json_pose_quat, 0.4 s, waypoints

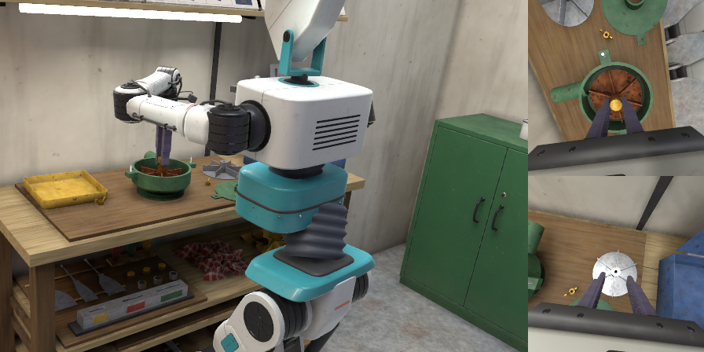R 552 -259 115, 41 -2 -91, -5 -100 0, 50. L 540 40 121, 0 0 -100, -98 18 0, 26. Base. Camera -802 1047 708, 63 -70 -34, -71 -70 12
{"right": {"position": [0.552, -0.259, 0.115], "rotation": [0.005, 0.978, -0.026, 0.208], "gripper": 0.050}, "left": {"position": [0.540, 0.040, 0.121], "rotation": [0.000, 0.640, -0.768, 0.000], "gripper": 0.026}, "base": [0.000, 0.000, 0.000]}

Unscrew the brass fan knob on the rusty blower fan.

{"left": {"rotation": [0.000, 0.916, -0.401, 0.000], "gripper": 0.000}}
